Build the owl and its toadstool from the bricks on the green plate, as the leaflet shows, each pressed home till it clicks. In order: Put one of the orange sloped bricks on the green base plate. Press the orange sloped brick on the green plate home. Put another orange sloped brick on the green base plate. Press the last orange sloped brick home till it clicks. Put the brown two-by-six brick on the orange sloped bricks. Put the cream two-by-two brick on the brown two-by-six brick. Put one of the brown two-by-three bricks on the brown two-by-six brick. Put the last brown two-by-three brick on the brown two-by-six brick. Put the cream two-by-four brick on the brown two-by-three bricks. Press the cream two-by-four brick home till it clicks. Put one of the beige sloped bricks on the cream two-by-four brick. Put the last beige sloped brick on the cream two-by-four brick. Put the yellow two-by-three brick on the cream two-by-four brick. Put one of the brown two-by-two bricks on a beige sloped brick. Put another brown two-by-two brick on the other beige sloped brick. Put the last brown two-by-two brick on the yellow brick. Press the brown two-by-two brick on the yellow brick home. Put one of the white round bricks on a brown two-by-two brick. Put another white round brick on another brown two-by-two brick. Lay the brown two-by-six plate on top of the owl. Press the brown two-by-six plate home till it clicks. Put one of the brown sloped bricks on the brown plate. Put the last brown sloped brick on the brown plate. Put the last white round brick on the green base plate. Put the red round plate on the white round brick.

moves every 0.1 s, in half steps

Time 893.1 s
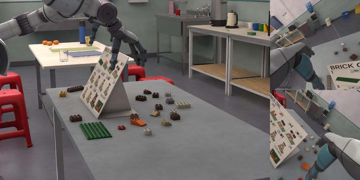C514 R489581700500600500578500562119t521486652i530630654m506630655e376485635 L456570838500600500422500438119t522514652i530370654m506370654e344551883

hold
R490488503499490498500
R472472507498474497500
R454454516497456495500
R440444524494442494500
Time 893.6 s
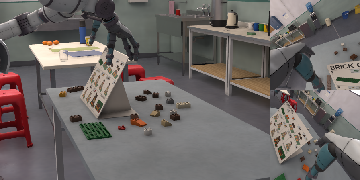C514 R482574703503600498562499579119t521486652i530630654m506630655e373490627 L456570838500600500422500438119t522514652i530370654m506370654e344551883

R436450537493432492500e506574431
R438466553496426493500e532582440
R442490564497424495500e557584455
R445514572498424497500e575584470
R442534567500426500500e586586480
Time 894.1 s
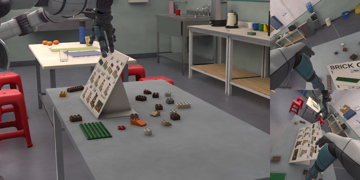C514 R467571718512599500499501600119t521486652i530630654m506630655e382510614 L456570838500600500422500438119t522514652i530370654m506370654e344551883

R437546558500426504500e587584491
R432554549499428505500e585580499
R428562540498430508500
R429572533498432508500
R431584529498434508500
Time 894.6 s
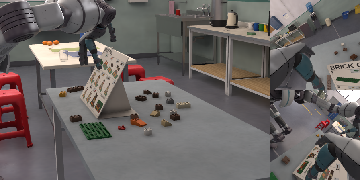C514 R448586729506600504439501580119t521486652i530630654m506630655e403530614 L456570838500600500422500438119t522514652i530370654m506370654e344551883

R435590524495442508500
R442594520494450506500e564560525
R449592516496456505500e558564524
R455590515496462505500e545522529
R462586511496468505500e534480538
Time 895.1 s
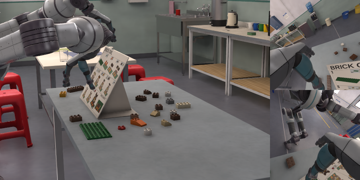C514 R434611733501600501412500547119t521486652i530630654m506630655e419544620 L456570837500600500422500438119t522514652i530370654m506370654e344551883

R468576509497474502500
R476562510498480501500
R487536505
R496512500500496500500
hold
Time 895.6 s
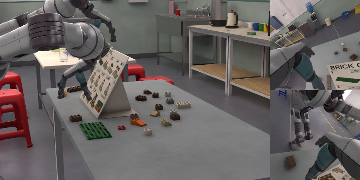C514 R430622734500600500407500536119t521486652i530630654m506630655e424540627 L456570838500600500422500438119t522514652i530370654m506370654e344551883

hold
hold
R501500502
R502500503501502502500e502508499
R500502504e504520495
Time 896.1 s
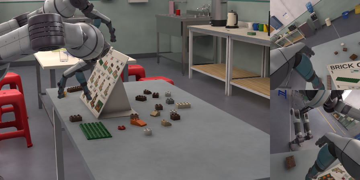C514 R430621735500600500407499537119t521486652i530630654m506630655e424540627 L456570838500600500422500438119t522514652i530370654m506370654e344551883

R500504507503502501500e506530494
R499504510503504501500e507538491
R500506512503506501500e507546491
R502506511503508501500e506554490
R503506512504510500500e503562485
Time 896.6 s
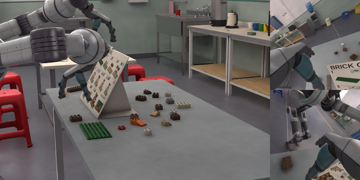C514 R430623738499600503409498541119t521486652i530630654m506630655e426551625 L456570838500600500422500438119t522514652i530370654m506370654e344551883

R503506510504512500500e499568482
R506506506505514501500e494570482
R510506501505516501500e490578478
R512504497505520501500e483584475
R516504491505524501500e477586472
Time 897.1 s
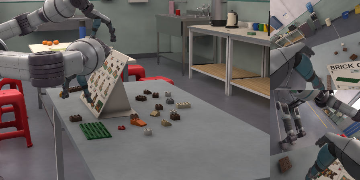C514 R432624739499600507416495555119t521486652i530630654m506630655e424570619 L456570838500600500422500438119t522514652i530370654m506370654e344551883

R519504484504526502500e468584470
R522506473503530501500e458578469
R524508465503532501500e450572467
R526506454501536502500e437574460
R527504447501538502500e432570463
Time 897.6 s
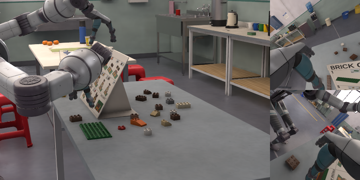C514 R439626730500600510436492577119t521486652i530630654m506630655e412591611 L456570838500600500422500438119t522514652i530370654m506370654e344551883

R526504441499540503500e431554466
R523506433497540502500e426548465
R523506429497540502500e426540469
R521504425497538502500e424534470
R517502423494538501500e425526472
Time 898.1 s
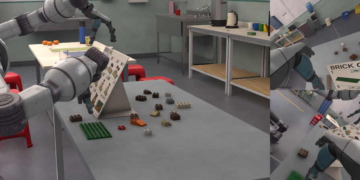C514 R445627711500600507468493595119t521486652i530630654m506630655e392604601 L456570838500600500422500438119t522514652i530370654m506370654e344551883

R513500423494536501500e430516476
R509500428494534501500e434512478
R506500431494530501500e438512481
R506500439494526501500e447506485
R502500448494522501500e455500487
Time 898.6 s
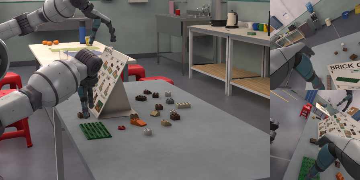C514 R447627693500600503496497600119t521486652i530630654m506630655e374608596 L456570838500600500422500438119t522514652i530370654m506370654e344551883

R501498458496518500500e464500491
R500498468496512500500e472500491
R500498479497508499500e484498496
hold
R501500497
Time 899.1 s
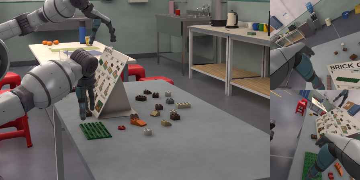C514 R447626686500600500505500600119t521486652i530630654m506630655e368607594 L456570838500600500422500438119t522514652i530370654m506370654e344551883

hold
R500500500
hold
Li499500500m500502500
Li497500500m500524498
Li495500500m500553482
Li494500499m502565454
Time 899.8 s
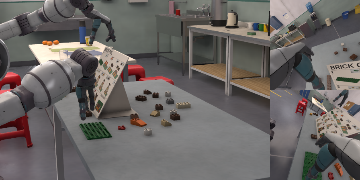C514 R447626686500600500505500600119t521486652i530630654m506630655e368607594 L456570838500600500422500438101t522514652i526371653m506414643e344551883

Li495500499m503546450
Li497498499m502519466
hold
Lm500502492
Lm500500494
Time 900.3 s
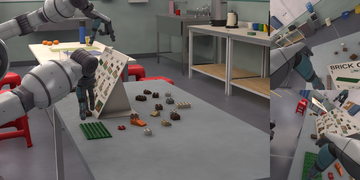C514 R447626686500600500505500600119t521486652i530630654m506630655e368607594 L456570838500600500422500438085t522514652i522371653m508446596e344551883

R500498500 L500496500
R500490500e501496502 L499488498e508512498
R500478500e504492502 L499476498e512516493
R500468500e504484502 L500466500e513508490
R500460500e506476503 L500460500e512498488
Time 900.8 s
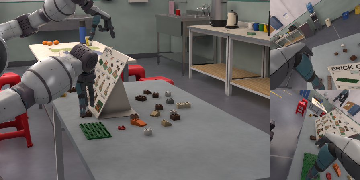C514 R447621686500600500505500600119t521486652i530630654m506630655e368606594 L456564837500600500422500438086t522514652i522370653m508445593e346553882

R500450500e506470503 L499448498502500499500e511486487
R500444500e508466502 L497444499e510482485
R500446500e508466502 L499446498e508476486
R500454500e505466501 L500454500e506474487
R500454500e503466501 L501456502e505472488
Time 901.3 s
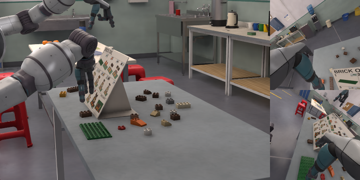C514 R447608686501600500505500600119t521486652i530630654m506630655e370597595 L456551837501600500422501438086t522514652i522370653m508445593e348548878

R500454500e504464500 L501454502e505470488
R500458500e503466501 L500458500e504472491
R500458500e503468501 L499458498e504472491
R501456502e504468502 L499454498e503470489
R501454502e503466501 L502454499e503468489
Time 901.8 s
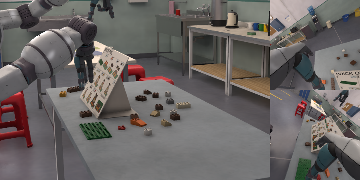C514 R447595687500600500505500600119t521486652i530630654m506630655e372588595 L456538837501600500422501438086t522514652i522370653m508445593e349540876

R500454500502500499500e503464501 L500454500e503466489
R500458500e501468502 L500458500e501470490
R500456500e504468502 L500456500e503470489
R500456500e505466501 L500454500e502468487
R500462500e503468501 L500462500e499472491
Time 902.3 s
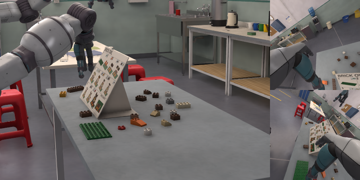C514 R447584687501600501505499600119t521486652i530630654m506630655e373579596 L456527837501600500422501438086t522514652i522370653m508445593e350531873

R500464500e503470501 L500466500e498474489
R500462500e504468502 L500462500e500472488
R500460500e504468502 L500460500e499472487
R500462500e504468502 L500464500e500476484
R500466500e501468502 L500468500e499480482
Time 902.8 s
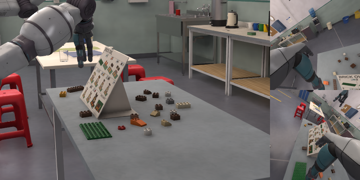C514 R447574687501600501505499600119t521486652i530630654m506630655e373571596 L456517837501600500422501438086t522514652i522370653m508445593e350524869

R500474500498500501500e498470501 L502480499e497484483
R500484500e499480503 L503490501e500496484
R500496500e499494503 L504504502e504512486
R500502500e499502503 L502508503498500501500e505514492
R500500500500500500500e501502502
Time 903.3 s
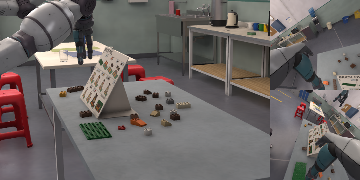C514 R447571687500600500505500600119t521486652i530630654m506630655e373566597 L456516838500600500422500438086t522514652i522370653m508445593e350525866

L499494498
hold
hold
B506499492
B518496478
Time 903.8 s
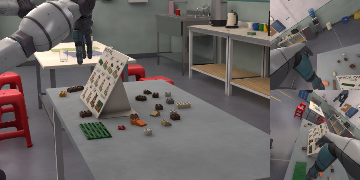C514 R447571686500600500505500600119t521486652i530630654m506630655e373567597 L457515837500600499421500438086t521514652i522370653m508445593e352524866

R505500501 B531492461
B543489447
B551486436
B555485430
B555485430
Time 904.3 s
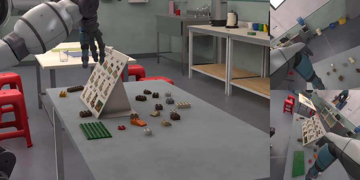C514 R458571661500600500528500596119t521486652i530630654m506630655e366567591 L502516806500600499410500457086t521514652i522370653m508445593e399524859

B552486435
B544488444
B534491457
B521494473
B508498489
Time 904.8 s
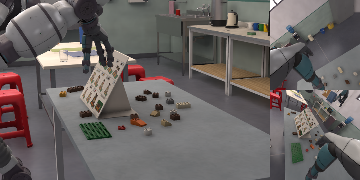C514 R463572641500600500543500591119t521486652i530630654m506630655e360567587 L529516777499600500404499472086t522514652i522370653m508445593e441524844

hold
hold
hold
hold
hold
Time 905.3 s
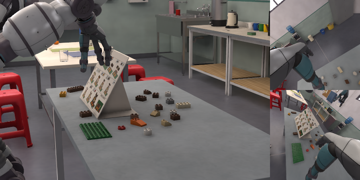C514 R462571641500600500543500590119t521486652i530630654m506630655e359567587 L528515777500600499404500472086t521514652i522370653m508445593e441524844

hold
hold
hold
hold
L501504502
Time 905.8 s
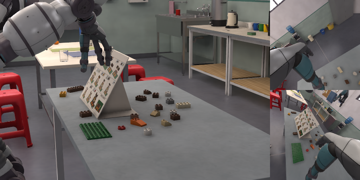C514 R462571641500600500543500590119t521486652i530630654m506630655e359567587 L528515777500600499404500473086t521514652i522370653m508445593e441524844

L497524518505504501500t500497501i500504501e487490533
L490544538511510503500t500493501i500507502e471478568
L482564564514516504500t500490501i500509501e458490587
L476582577516520504500t500490500i500510500e453520586
L471594582518522503500t500490500i500510500
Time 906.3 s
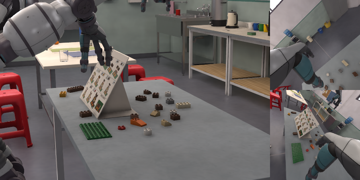C514 R462571641500600500543500590119t521486652i530630654m506630655e359567587 L523531791499599512401500485067t522501653i522384654m508445593e433524859

L472596579518526503500t500490500i500509500
L470596576517530502500t500490500i500510500
L466596573517534502500t500489500i500510500
L461596572516538500500t500489500i500510500e424562575
L457596569513544499500t500489500i500510500
